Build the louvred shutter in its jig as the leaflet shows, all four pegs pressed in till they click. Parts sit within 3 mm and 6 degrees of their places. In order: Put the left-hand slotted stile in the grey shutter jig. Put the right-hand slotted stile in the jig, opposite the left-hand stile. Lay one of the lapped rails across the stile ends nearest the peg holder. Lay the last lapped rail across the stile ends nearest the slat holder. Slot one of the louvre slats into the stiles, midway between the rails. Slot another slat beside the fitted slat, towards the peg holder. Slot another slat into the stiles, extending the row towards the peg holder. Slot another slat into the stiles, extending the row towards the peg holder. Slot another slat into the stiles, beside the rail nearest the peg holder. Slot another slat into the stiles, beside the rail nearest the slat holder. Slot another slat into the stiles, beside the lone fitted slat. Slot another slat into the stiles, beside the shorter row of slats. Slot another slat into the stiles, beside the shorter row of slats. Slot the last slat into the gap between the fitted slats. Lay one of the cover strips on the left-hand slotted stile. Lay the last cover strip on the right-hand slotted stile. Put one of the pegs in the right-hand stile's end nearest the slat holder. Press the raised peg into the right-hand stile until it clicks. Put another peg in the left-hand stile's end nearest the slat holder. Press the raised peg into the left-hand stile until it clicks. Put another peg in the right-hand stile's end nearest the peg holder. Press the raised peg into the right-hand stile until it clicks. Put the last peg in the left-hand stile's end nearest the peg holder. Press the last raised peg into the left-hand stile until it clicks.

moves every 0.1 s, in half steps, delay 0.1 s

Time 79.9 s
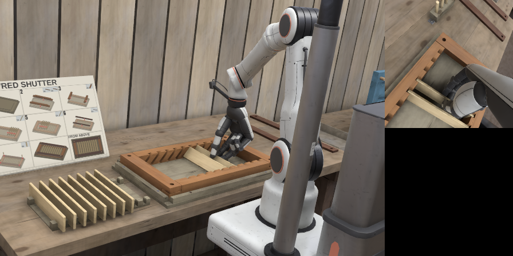C518 R541662667455581463563558551008t521551677i534581679m509581678r485561580l469560572e578533588

Rm500503500r501496505l500498504
Rr500498509l501497508
Rr500499506l501499505
R505488504
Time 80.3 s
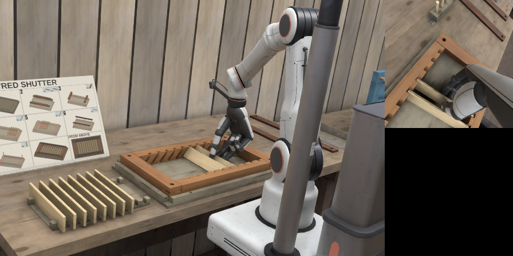C518 R541662667455581463563558551016t521548677i534585679m509585678r486557585l469557577e578533588

R514468512r500500503l500500502
R504446501501500498500t500502500i499498500m500498500r500500503l500500502
R478434473504500495500r500500503l500500502
R450432450506500492500t500501500r500500503l501500502
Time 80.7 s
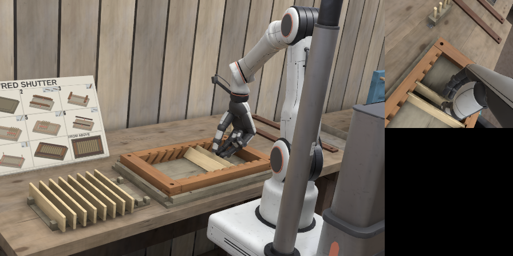C518 R542656668456582463563558551016t521548677i534585679m509585678r486557591l469556582e579532585

R437438439506498492500
R432450435505498491500l501499502
R428462431505498491500
R424474428505498494500
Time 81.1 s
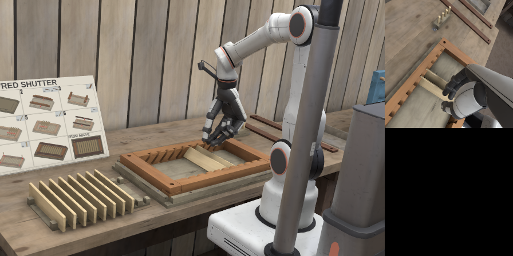C518 R530642656461586468567550555013t521549677i533584679m509583678r486557594l470556584e582529572

R423484424505498494500
R423492424504500493500
R423498424504500493500
R421502423506498492500
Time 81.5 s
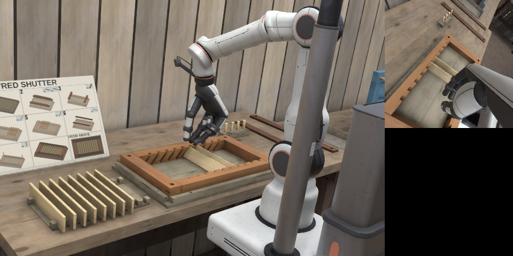C518 R513638641467590473570543557013t521549677i533584679m509583678r486557594l470555584e583529567

R423504427505498494500
R421508426505498494500
R423512427504500493500
R424516425505500494500
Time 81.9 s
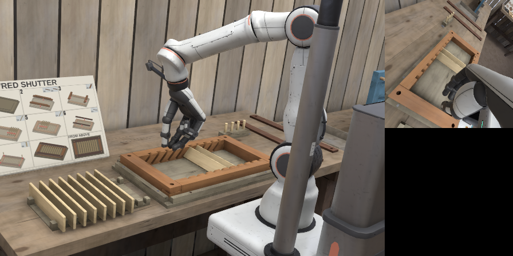C518 R496640624474594479572534560013t521549677i533584679m509583678r486557594l470555585e577530569

R424522425505498494500
R426526430505498494500
R428530431505500494500
R428534431505500494500
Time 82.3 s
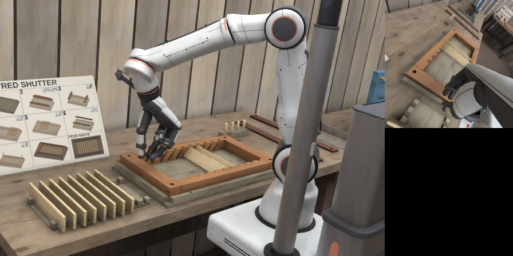C518 R479644608480597484574526562013t521549677i533584679m509583678r486557594l470555585e563532571

R431534433505498494500
R441530442504498495500
R455522457501500498500
R472514474500500500500
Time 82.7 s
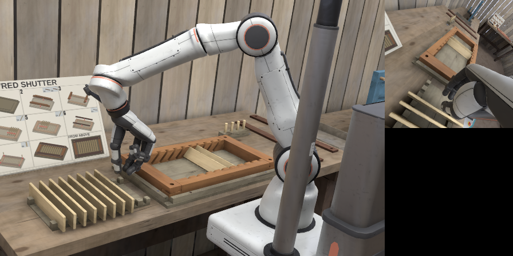C518 R465652594486598489576517563013t521549677i533584679m509583678r486557594l470555585e545539568

hold
R501500498
hold
hold
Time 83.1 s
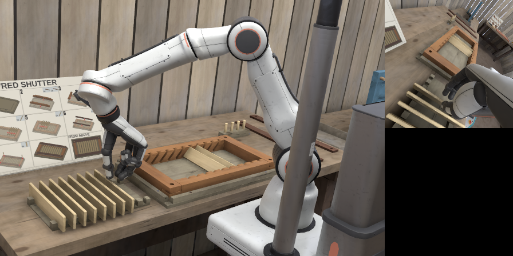C518 R461654591487599490576517563013t521549677i533584679m509583678r486557594l470555585e541541567

hold
hold
R503496503
hold
R504498501
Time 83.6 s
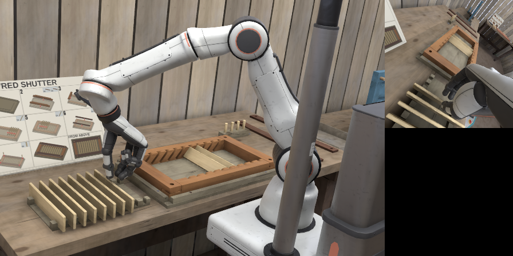C518 R461654591486598489576517563013t521549677i533584679m509583678r486557594l470555585e541541567

hold
hold
R500512500
R497526500
R497528500498500499500
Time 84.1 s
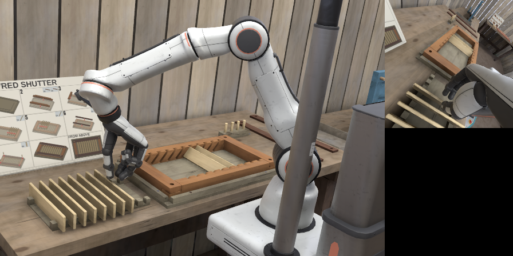C518 R461655591486598489576517563013t521549677i533584679m509583678r486557594l470555585e541541567

R500522500
R504518501
R506516502
R509512505
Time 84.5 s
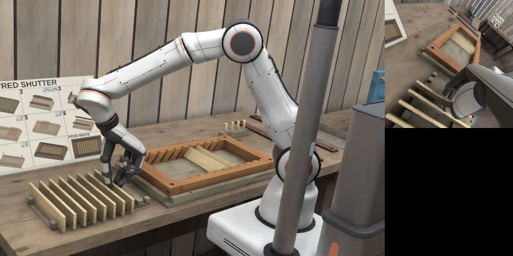C518 R460660591487599489576517563013t521549677i533584679m509583678r486557594l470555585e538543568

R509510505
hold
R503498503
Rt500504500i500495500m500497500
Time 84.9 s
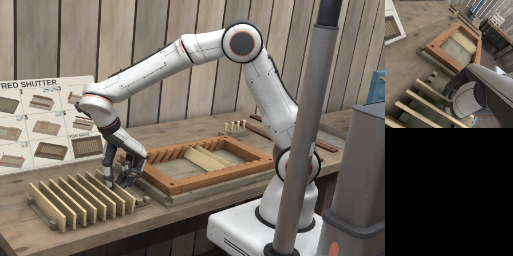C518 R461663591487598489576517563013t521549677i533584679m509583678r486557594l470555585e538543568

Rt500506500i500493500m500494500
Rt500506500i500493500
Rt500501499i500495499m500494499
Rt500505498m500498499
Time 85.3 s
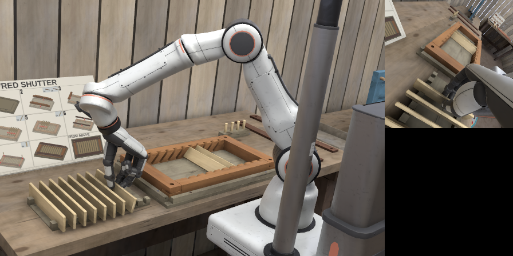C518 R461663592487598489576517563005t521552677i534579679m509579679r486557594l470555585e538543568

Rt501509497i499496498m499498498r500500497l500501498
Rt501514496i499495498m499497498r500500496l501500496
Rr500500496l501501496
Rr500500496l501501496
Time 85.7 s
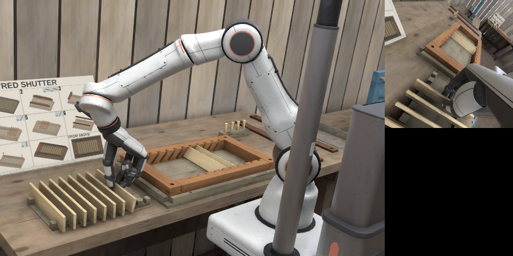C518 R461663592487598489576517563004t521553677i534578679m509578678r486557591l470556582e538543568

Rt501511497r500500496l501501496
R503494500r500501496
R506476502r500501496l500501497
R514454509r500501496l500501497
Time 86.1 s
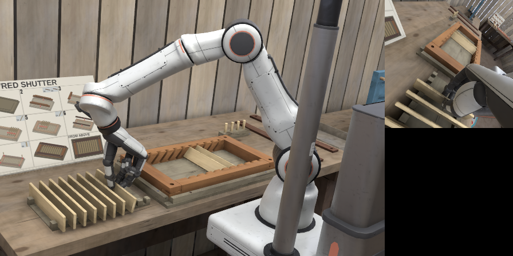C518 R461662592487598489576517563004t521553677i534578679m509579678r486557586l470557577e538543568

R529440525499500504500
R545438540498500506500r500501496l500501497
R560438553495500506500
R569444561494500508500
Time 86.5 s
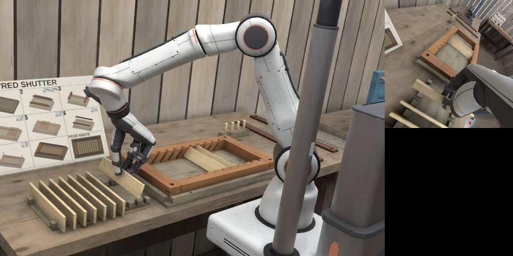C518 R467651597484598488575520563004t521553677i534578679m509579678r486558582l470558574e549537569

R574452568495502509500r499502499l500501499
R577462570495502509500
R580474573494500508500
R581484574494500508500
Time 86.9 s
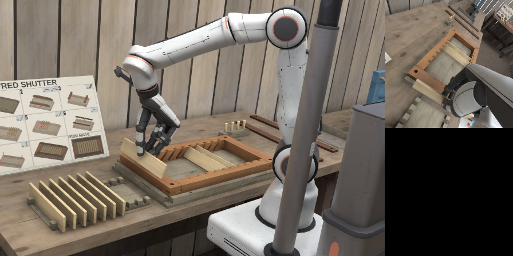C518 R482640611477596483574529561004t521553677i534578679m509579678r486560580l469560572e568531570

R584492577495502509500
R583498575495502509500
R581500574495502509500
R581500574495502509500
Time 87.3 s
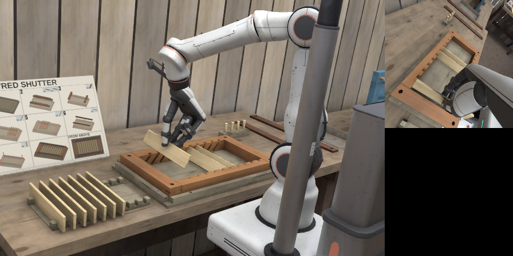C518 R500638628469592477571538559004t521553677i534578679m509579678r486560580l469560572e581529568

R583500575495500509500
R582500577495500509500
R582500577495502509500
R580500576496502507500
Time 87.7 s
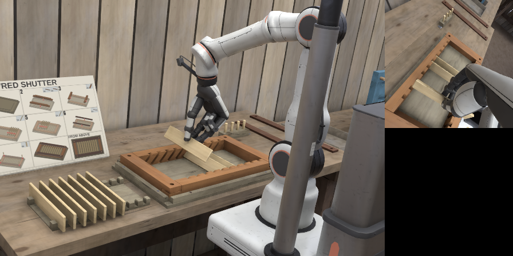C518 R517638644462588472567548557004t521553677i534578679m509579678r486560580l469560572e585529565

R579504574496502507500
R579510574495502509500
R580516576495502509500
R579522574495500509500
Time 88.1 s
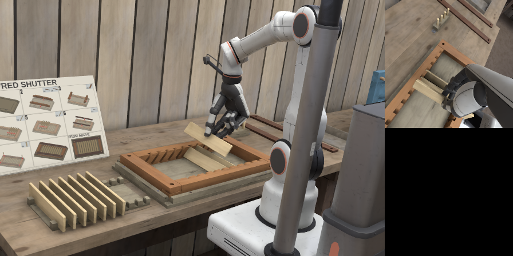C518 R535639661455583468564556553004t521553677i534578679m509579678r486560580l469560572e583529571

R576530572495500509500
R571534565496502507500t502511497i498493498r500501499
R555530552499502504500
R538522535500502503500
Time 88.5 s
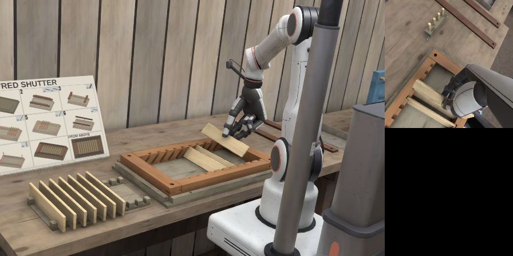C518 R551645676449578463559563550004t521553677i534578679m509579678r486560580l469560572e582532586

R519514518
R505504504500500500500
hold
hold
